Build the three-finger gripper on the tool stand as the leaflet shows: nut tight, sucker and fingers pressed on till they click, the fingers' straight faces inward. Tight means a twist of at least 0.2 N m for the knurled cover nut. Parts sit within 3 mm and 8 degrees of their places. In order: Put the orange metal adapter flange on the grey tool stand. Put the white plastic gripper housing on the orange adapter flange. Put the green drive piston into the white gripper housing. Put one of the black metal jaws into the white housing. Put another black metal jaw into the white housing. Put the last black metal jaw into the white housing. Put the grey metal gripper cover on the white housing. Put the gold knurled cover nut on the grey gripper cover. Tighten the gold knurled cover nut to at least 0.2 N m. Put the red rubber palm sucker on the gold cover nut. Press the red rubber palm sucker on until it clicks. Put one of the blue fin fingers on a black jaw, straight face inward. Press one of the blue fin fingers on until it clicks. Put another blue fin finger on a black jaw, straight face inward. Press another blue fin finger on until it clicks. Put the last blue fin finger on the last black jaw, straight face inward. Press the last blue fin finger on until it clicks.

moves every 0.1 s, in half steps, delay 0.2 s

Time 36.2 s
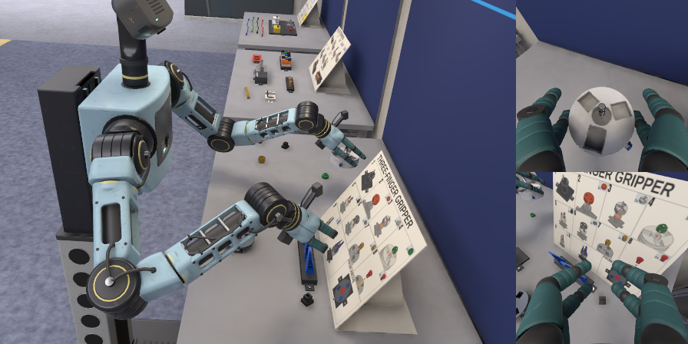C530 R548655456560564547561500421027t519478631i519522631m481521631r481478631e451647397 L585666583571565529538500407111t519563631i519437631m481448634r481551634e481662592

R497438502e506444501 L498436501e505442497
R497444502e503446501 L498442501e503444498
R498444501e503448501 L497444502e502446499
R497446499e503448501 L497446502e502446499
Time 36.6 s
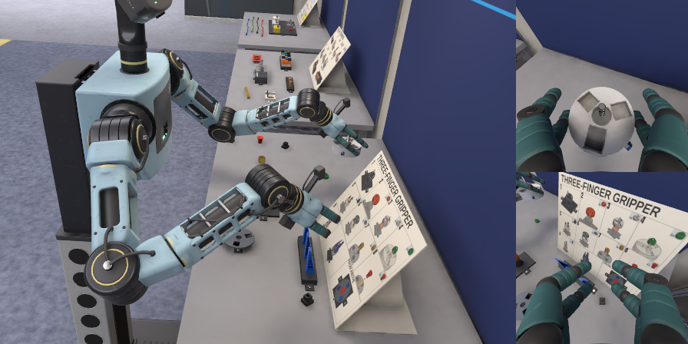C530 R548645456560564547561500421027t519478631i519522631m481521631r481478631e451638397 L585656583571565529538500407111t519563631i519437631m481448634r481551634e481653592

R497448499e501448502 L497446502e502446499
R496448500e501448502 L498446501e502444499
R497446502e501448502 L497444499e502444499
R497444502e503446501 L496442500e503444498
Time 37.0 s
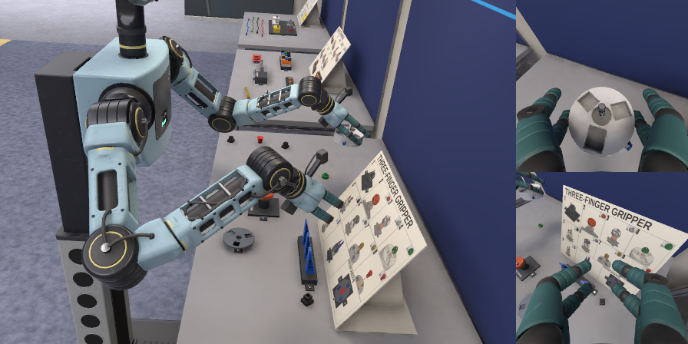C530 R548636455560564547561500421027t519478631i519522631m481521631r481478631e452629397 L585646583571565529538500407111t519563631i519437631m481448634r481551634e481644592

R497448502e503448501 L496446500e502446499
R496458500e498452501 L497458502e499450498
R496474500e497468502 L498474501e497464499
hold
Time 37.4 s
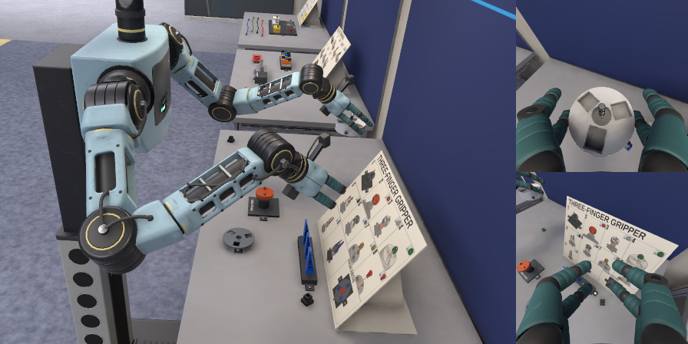C530 R548627456560564547561500421027t519478631i519522631m481521631r481478631e451619397 L585637583571564529538500407111t519563631i519437631m481448634r481551634e481635592

L496494500
hold
R498496501
hold
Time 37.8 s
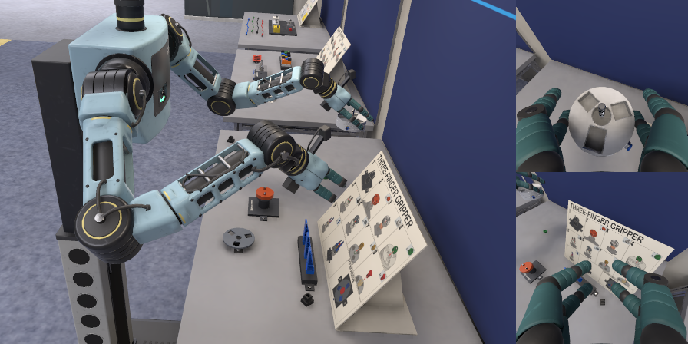C530 R548624456560564547561500421027t519478631i519522631m481521631r481478631e451615397 L585634583571564529538500407111t519563631i519437631m481448634r481551634e481630592

hold
L489502497500504500500
L480508494500508500500
L462522484499518503500
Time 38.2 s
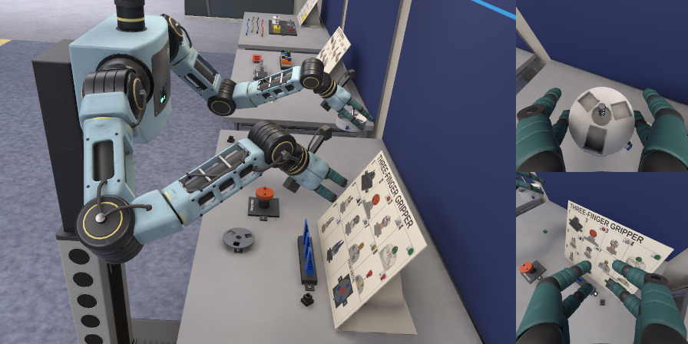C530 R548624456560564547561500421027t519478631i519522631m481521631r481478631e451615397 L585634583571564529538500407111t519563631i519437631m481448634r481551634e481630593

L444532478498528504500
L421548467499540506500
L404558459499550506500e407530555
L390566453499556506500e394522564
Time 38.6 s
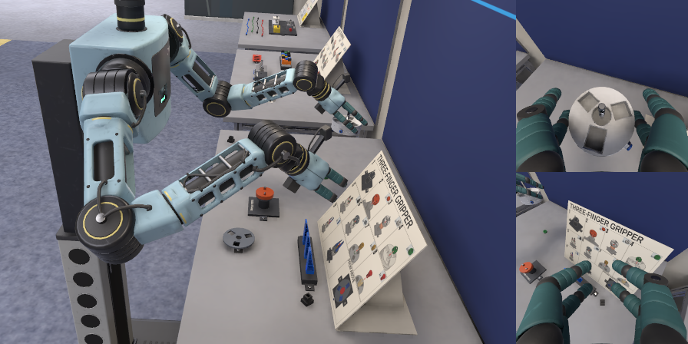C530 R548624456560564547561501421027t519478631i519522631m481521631r481478631e451615397 L580638580572565522529500404111t519563631i519437631m481448634r481551634e476633595

L384570450499560506500e390510569
L381570449499562503500e388496570
L380572448499562503500e392482569
L380570448499562503500e401468569
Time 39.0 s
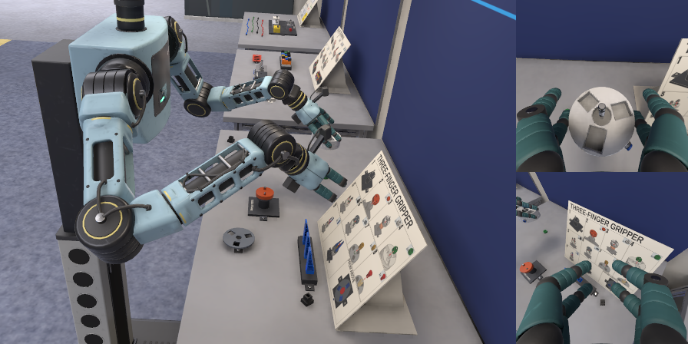C530 R548624456560564547561500421027t519478631i519522631m481521631r481478631e451615397 L563648572574567500499501400111t519563631i519437631m481448634r481551634e458638605

L378570449498562501500e413456568
L380566452497562499500e425446568
L384564454496560498500e441438565
L395558460495554496500e461438558
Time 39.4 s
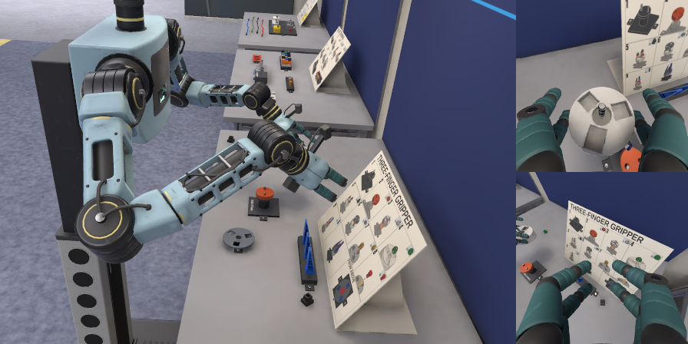C530 R548624456560564547561500421027t519478631i519522631m481521631r481478631e451615397 L544660563569568474465501406111t519563631i519437631m481448634r481551634e441634616

L409554467495546496500e477444547
L431550477496534498500e491462531
L455548485497522499500e502478518
L477538493
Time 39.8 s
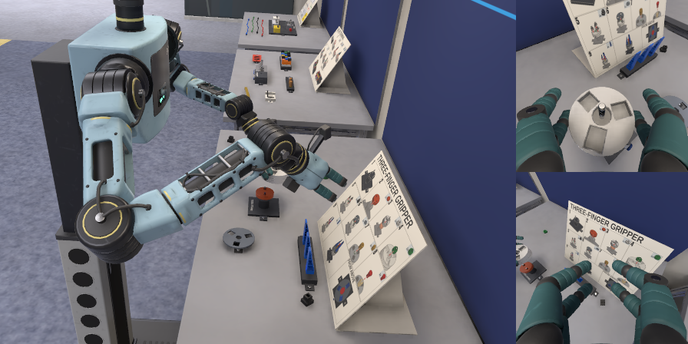C530 R548624456560564547561500421027t519478631i519522631m481521631r481478631e451615397 L526671555559566453437500422111t519563631i519437631m481448634r481551634e432624626

L489526497
L494514499500502500500
L496506500
hold
